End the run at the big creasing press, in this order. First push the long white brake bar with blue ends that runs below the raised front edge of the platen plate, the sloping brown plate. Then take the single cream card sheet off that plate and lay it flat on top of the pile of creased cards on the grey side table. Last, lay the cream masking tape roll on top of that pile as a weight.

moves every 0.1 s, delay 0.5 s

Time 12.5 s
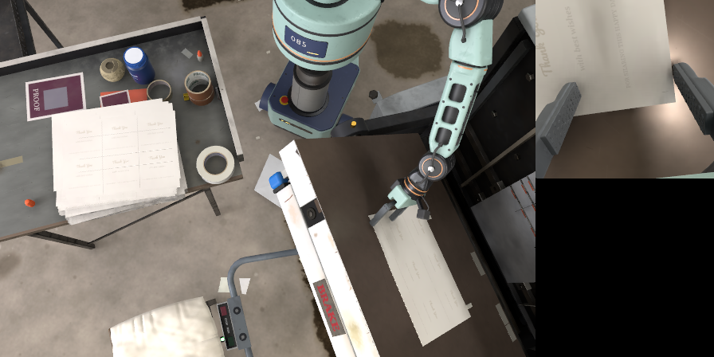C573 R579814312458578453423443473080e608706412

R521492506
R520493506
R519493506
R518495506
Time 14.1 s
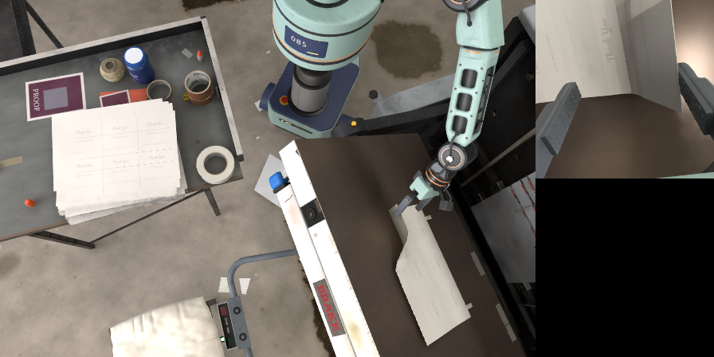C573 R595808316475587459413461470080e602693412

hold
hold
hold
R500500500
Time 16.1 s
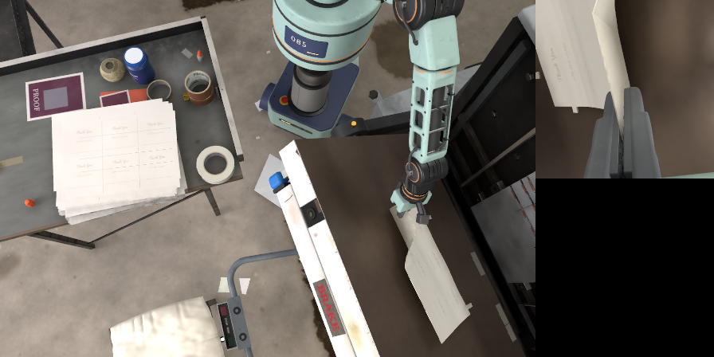C573 R590811312498594467407486467000e577689399

R506473502505500488500
R507462503506500483500
R502453505507500480500
R495447508507500478500
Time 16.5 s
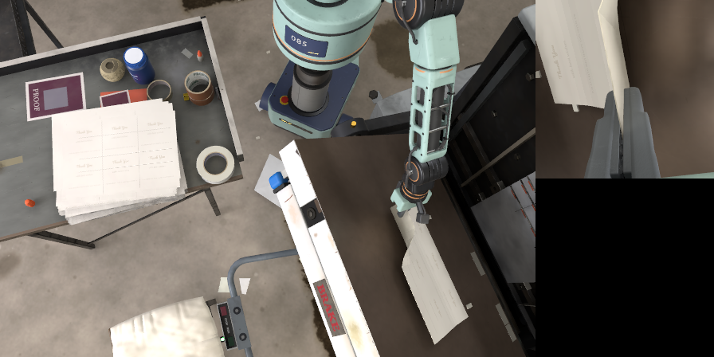C573 R590810312498594467407487467000e576688399

R486441511508500477500
R481439513508500477500
R476437513508500476500
R475436513508500477500
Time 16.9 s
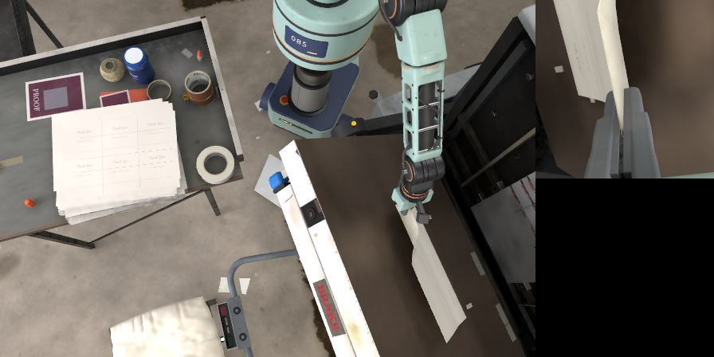C573 R592801313513595473406503467000e563682398

R474435512507500478500
R474434510507499480500
R473434507505499484500
R472435505504499488500
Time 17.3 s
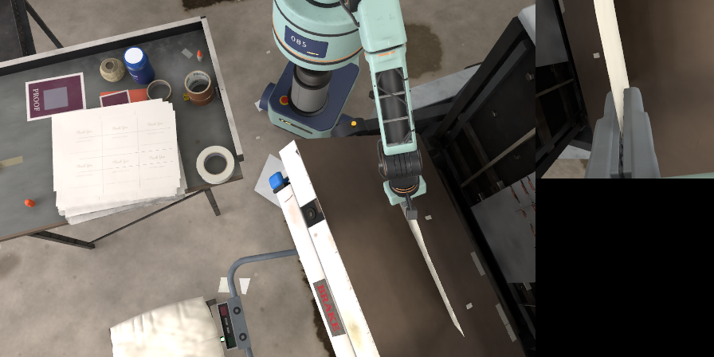C573 R587782316536591480410529468000e540673402

R471438502502500492500
R473443500
R477453499
R483465499
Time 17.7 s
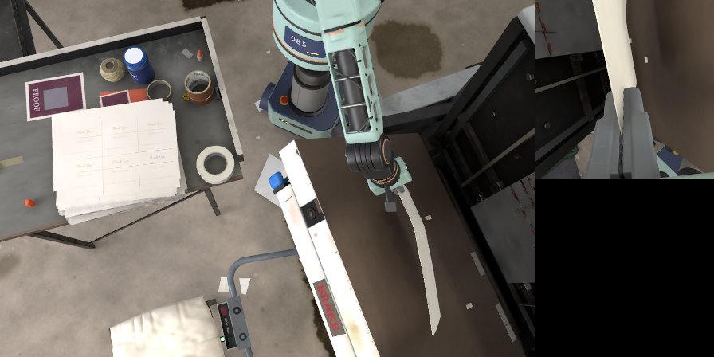C573 R579762320555582487418550471000e523668408

R491479500
hold
R498497500
hold
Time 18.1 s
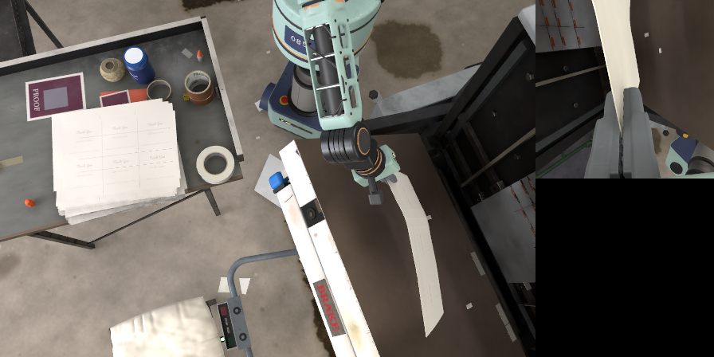C573 R569741320561579488422556472000e518663414

hold
R491492502500502500500
R481483503500505499500
R466471506499510499500
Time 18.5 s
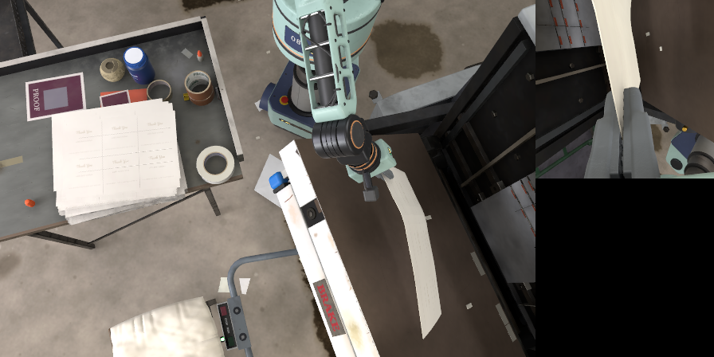C573 R567738320561579489422556472000e518661416

R455465509499514498500
R444467510498518498500
R437474511499520497500
R431483510499522497500
R429491510499523497500
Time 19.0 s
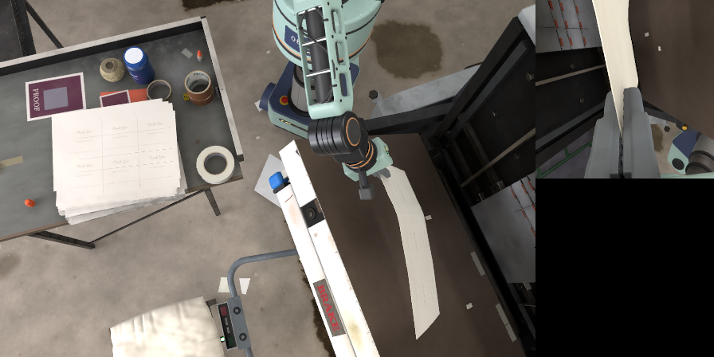C573 R563734321561578486421557476000e517659419

R428497510498524497500
R428500510498524497500
R427504511498524497500
R427506512498523497500
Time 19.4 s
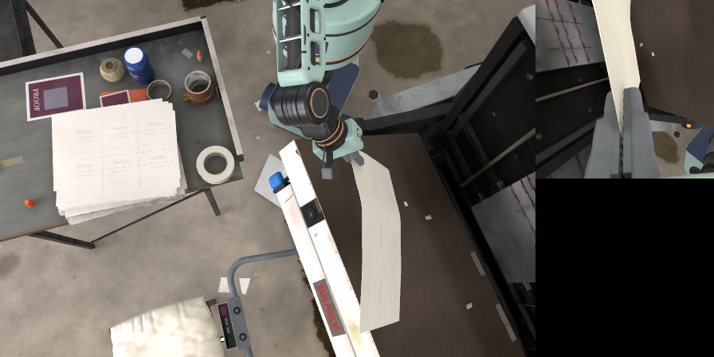C573 R541724324558576470419559494000e513652431

R428510514498523497500
R429513517498522497500
R431518519498522497500
R432521521499521498500
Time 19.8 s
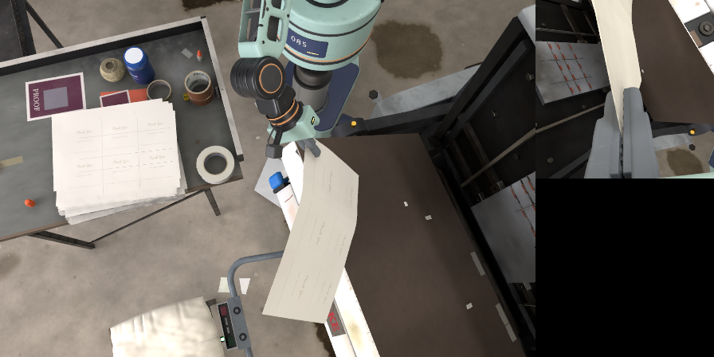C573 R518725327550573454423562514000e509648440

R435525523499521498500
R437527526499520498500
R439531528499519498500
R440533529498518498500
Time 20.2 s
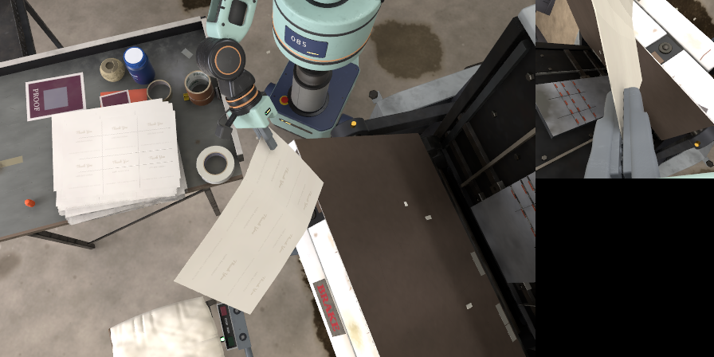C573 R498728332541571443429564529000e504647446

R443535530498517498500
R445537531499516498500
R446538533499516498500
R447539533499515498500
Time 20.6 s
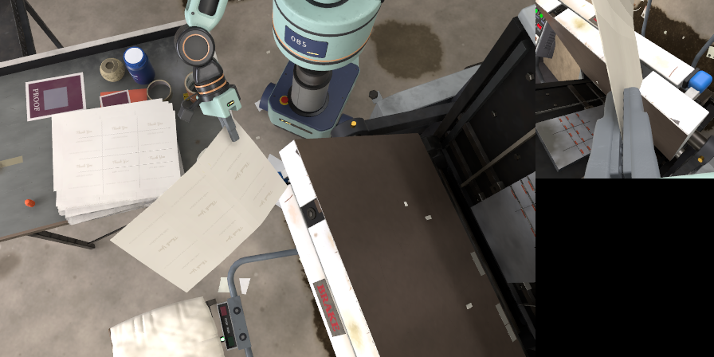C573 R477737339529569434439567543000e498647451

R448540534499515498500
R448540534499515498500
R448539533499516498500
R448539533499516498500e467523516
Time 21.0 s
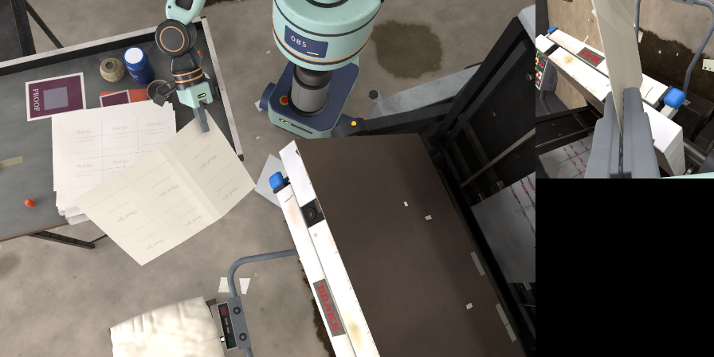C573 R459748349518568429450569552000e490651455

R448539534499516498500e467525517
R448540534499515499500e467527518
R448541535499515499500
R450542535499514499500
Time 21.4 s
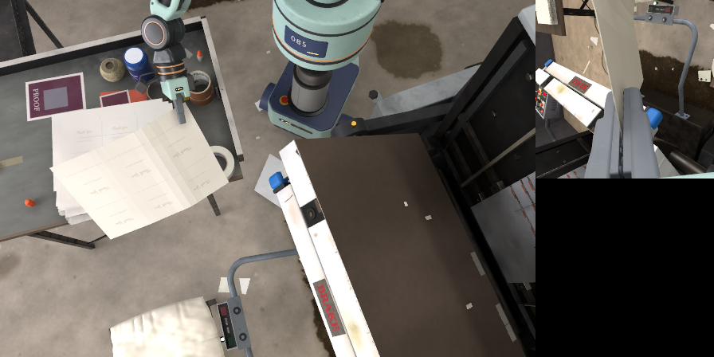C573 R442761360507567426461571559000e479657460

R457545534498513498500
R464547532498511498500
R473549530498508499500
R480551528498506499500
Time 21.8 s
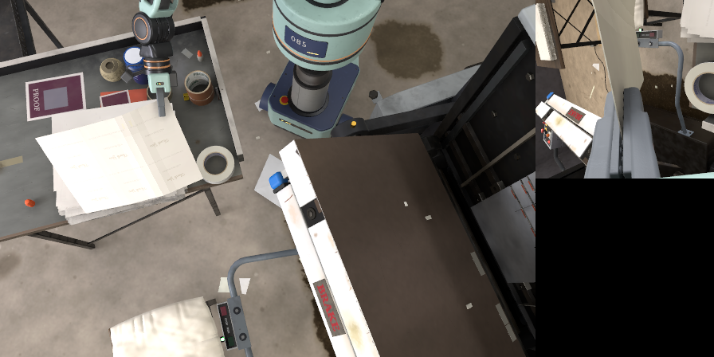C573 R425774370496566425473572564000e468665466

R487554527
R492555527498502500500
R496556526
R498558524498500500500
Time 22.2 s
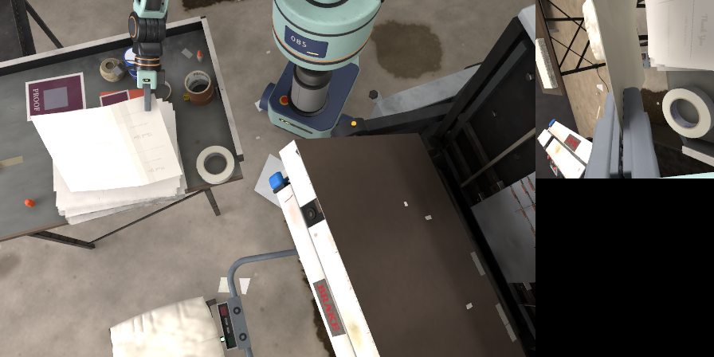C573 R413789381488564424483574565000e458677473

R499557524
R500556524498500499500
R500549520
R500540516
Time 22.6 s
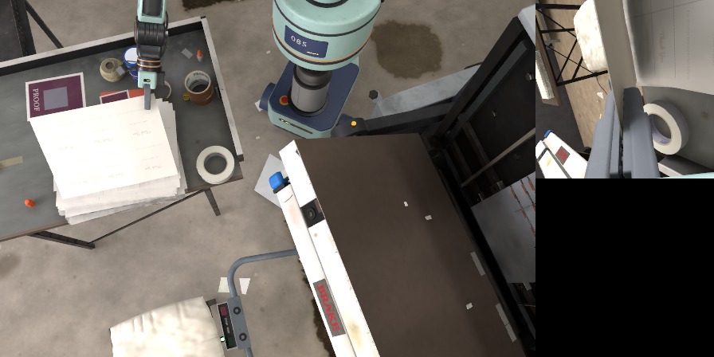C573 R409807389486563424485575565000e449691479

R500525510
R500513506
hold
hold
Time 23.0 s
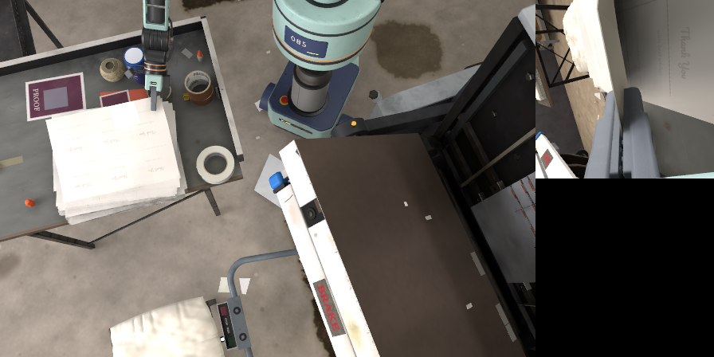C573 R409825397486562422486576563000e444706483

hold
R500499500500500500526
hold
hold
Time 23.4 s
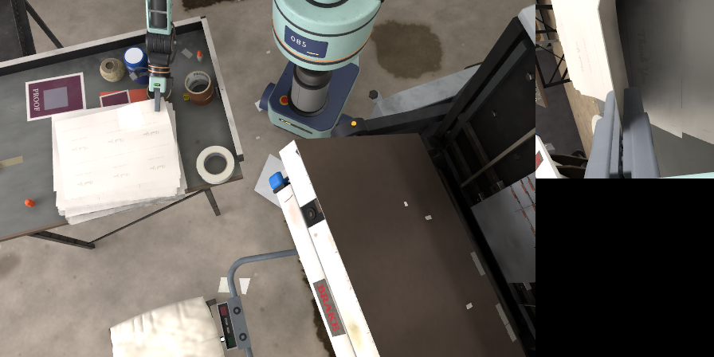C573 R409831399486561422486576563000e442711483

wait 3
R501498502
R502493509
R504486517e504486516
R507476527
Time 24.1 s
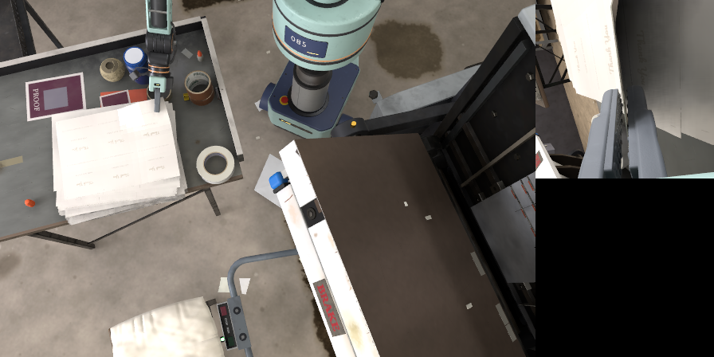C573 R409831399486561422486576563028e442711483

R512469532501499502500
R522471516505496506500
R532479495510492510500
R541487475514489513500
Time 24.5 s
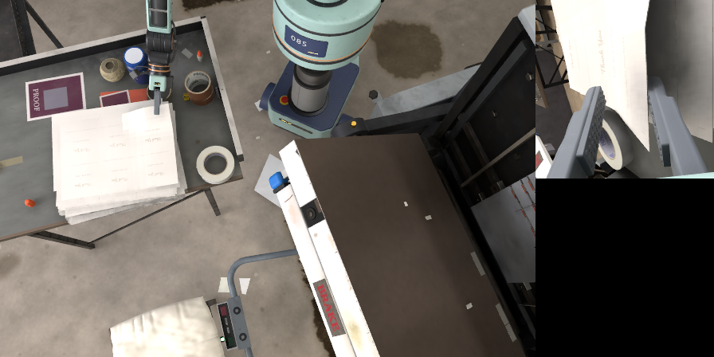C573 R409830401486561422486576563032e443709485

R544492464516488514500
R545495460517488515500
R545497458517488515500
R545500458516488515500e543470399
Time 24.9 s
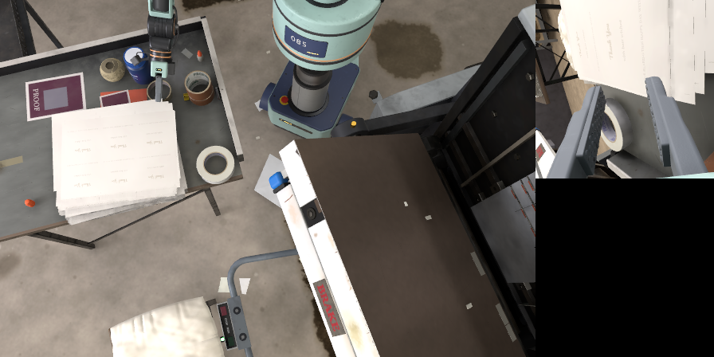C573 R413822408485563424482574564032e446698490

R544503458516488515500e550478401
R544507458515489515500e556486403
R544511457515489515500e562494406
R543515457515490514500e566501411
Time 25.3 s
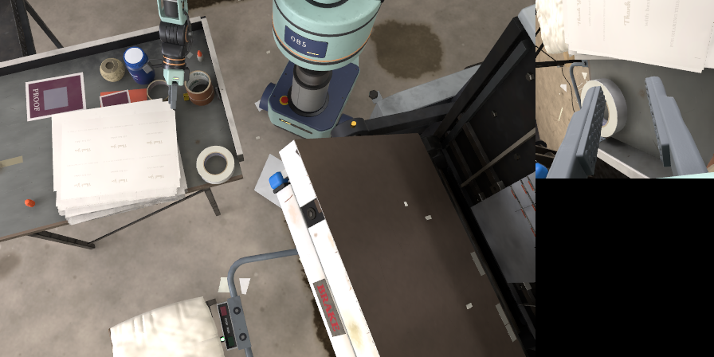C573 R427819397484573433463558572032e453686466

R542518459514490513500
R540519461513491512500e576514422
R537519464512492511500e584519427
R535518465511492511500e590523433
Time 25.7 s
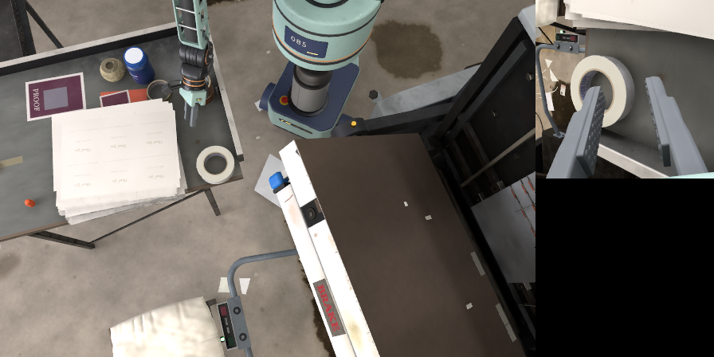C573 R441820384480580444445538574032e470681435

R531516469509493510500e586525445
R526512473508494509500e575524458
R518508481506496506500e554518473
R511504489e531510486
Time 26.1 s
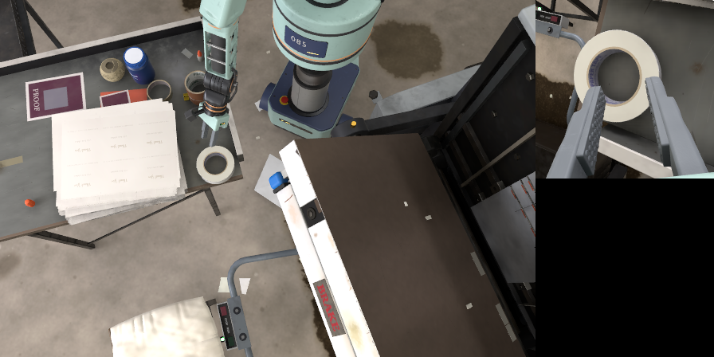C573 R454826371474585454433518572032e492684409

hold
hold
hold
R500508499501500500512
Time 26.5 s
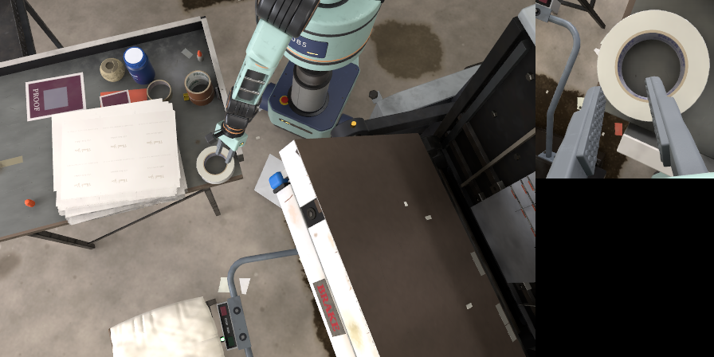C573 R464831361468586461426503567032e517691394

R499516497502500499500e501516493
R498526495503500498500e500525490
R497530494503500497500e499529489
R496530494e499530489
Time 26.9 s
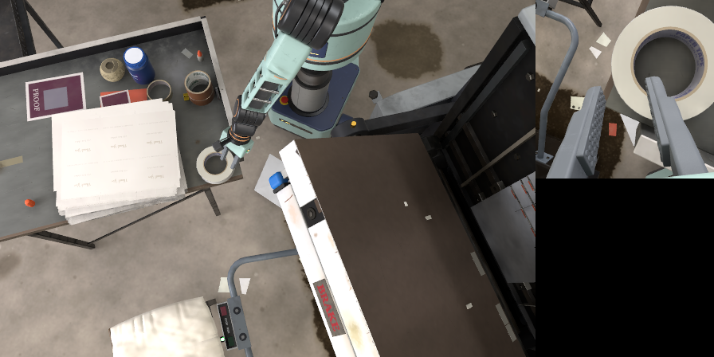C573 R466832359467587463426500567032e520693393

R495527494e501529490
R495524494501500499500e505528490
R495520494e506524492
R496513496
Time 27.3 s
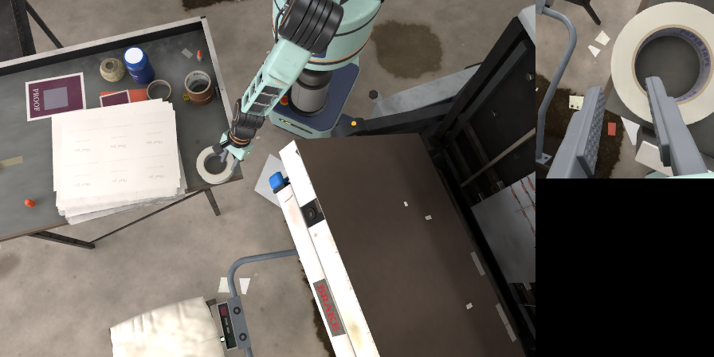C573 R465837358468588464425500567033e520699390

hold
hold
hold
R500499500500500501460
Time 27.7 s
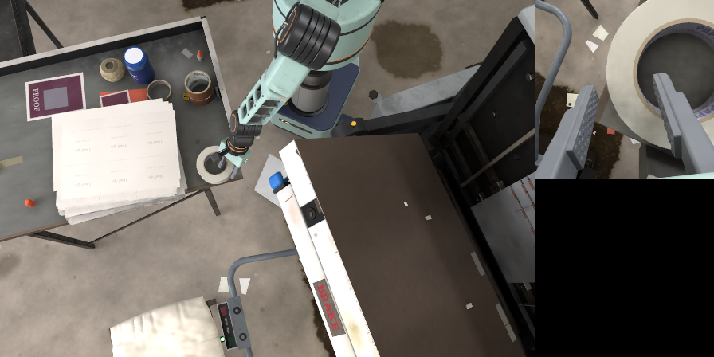C573 R464846356470589466425500567044e521708387

R500499500500500501460
R500499500500500500460
hold
R500500500500500500460
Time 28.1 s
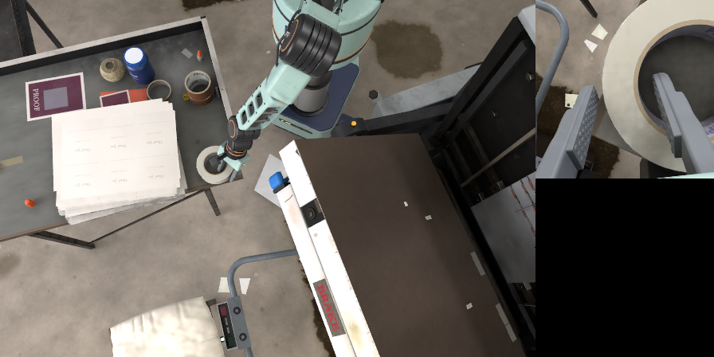C573 R463849355470589466425500567044e521710386

R500500500500500500474
R501498500
R500490501
R499478500e507483503
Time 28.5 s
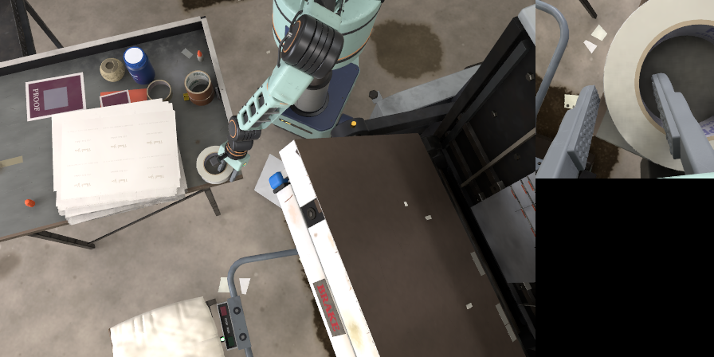C573 R463849355470589466426500567026e521710386

R498461500e506466509
R496448501e500454515
R483446502500501500500e482451522
R466452503500502500500e464456527
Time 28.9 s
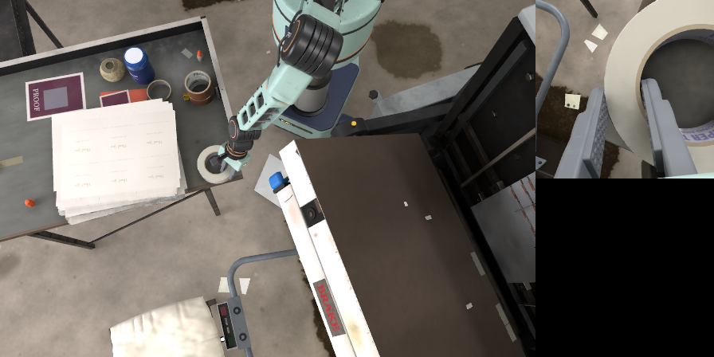C573 R463848355470589466425500567025e522710386

R449468504500504500500e447473528
R438482504500505500500e437488528
R432493504500505500500e431500529
R430498504500505500500e427506534
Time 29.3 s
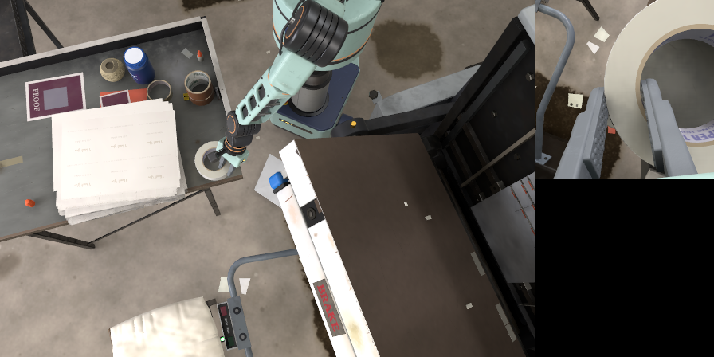C573 R462835355470589466426500567025e522697390

R429499504500505501500e424510540
R429499505500506501500e423514547
R429498505500506500500e424519553
R428497505499506500500e429526554
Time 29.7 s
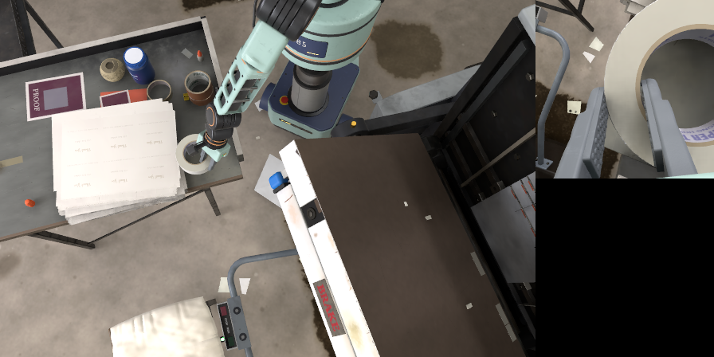C573 R444827356468589468429500570025e503691399

R427497505499506500500e437532552
R429498505499506501500e446538547
R433499505500505501500e457541538
R439501505500505501500e467542530
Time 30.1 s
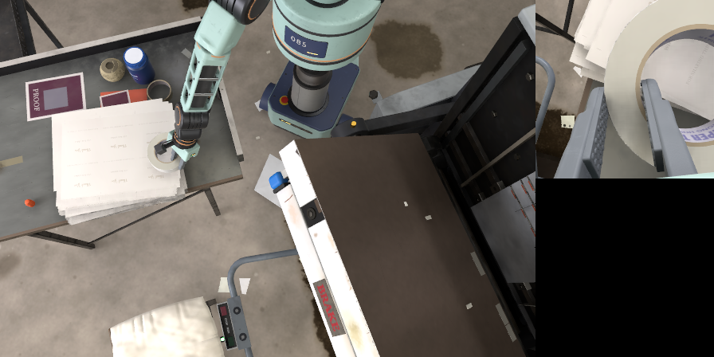C573 R422827357466589470433500574025e479695413

R449508505500504500500e478541520
R461515503
R475522502500502500500
R487524501
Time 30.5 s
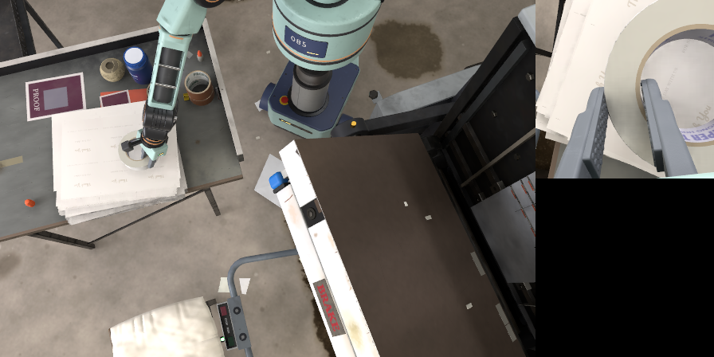C573 R396827359464589472439500579025e460706429

R496518500
hold
hold
hold
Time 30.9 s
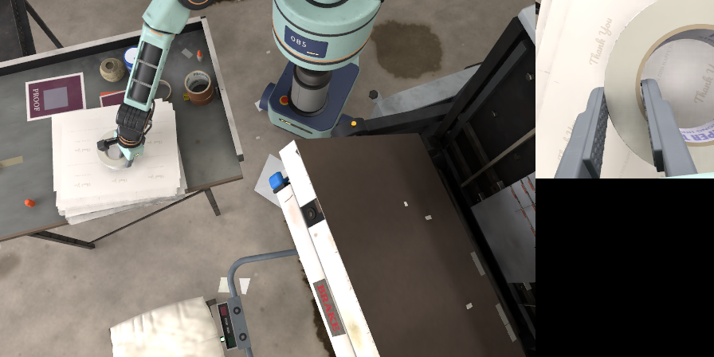C573 R384831360464589473441500581025e453720435

hold
R500500500
R501500499
R501502499
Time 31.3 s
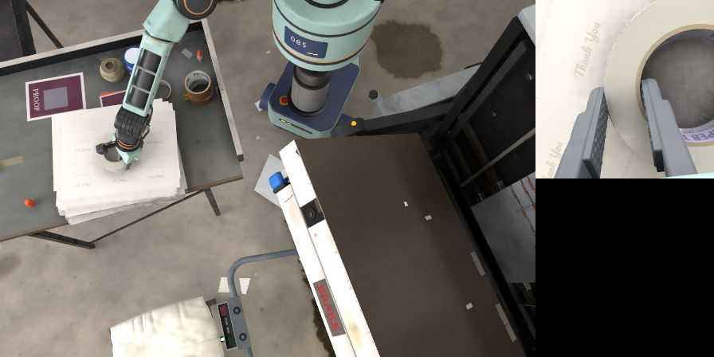C573 R383836360463589474442500581025e453725434

R501505499
R501507500
R500507501
R499507502
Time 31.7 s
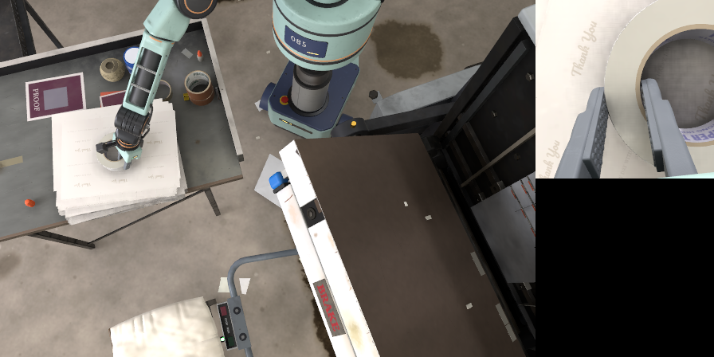C573 R383836360463589474442500581025e453725434

R500499501
hold
hold
hold
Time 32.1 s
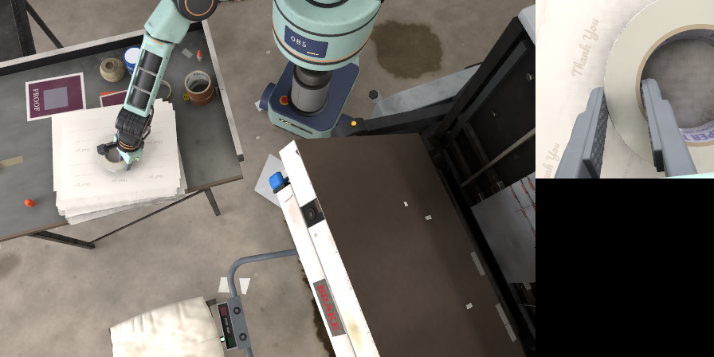C573 R383837360463589473442500581025e453726434

hold
hold
R500499501500500500519
hold
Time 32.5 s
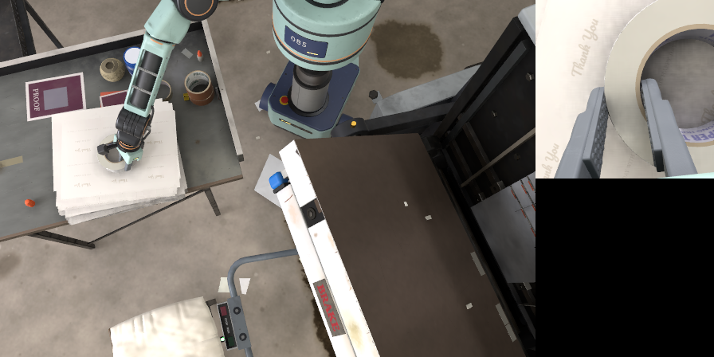C573 R383837360463589473442500581025e453726434

hold
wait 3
R501498501
R504491503
R508481506
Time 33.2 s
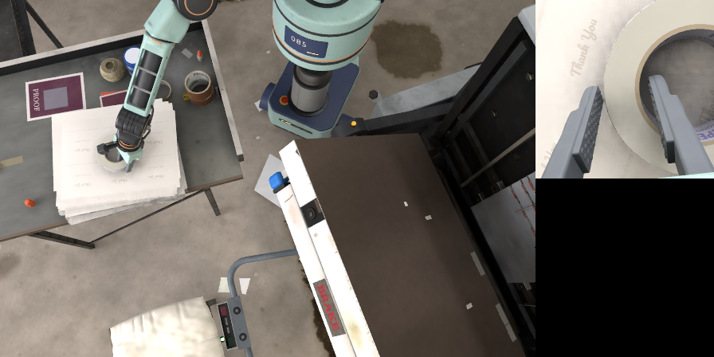C573 R383837360463589473442500581044e453726434

R513468510
R518457514
R522447519
R525444521e516431511
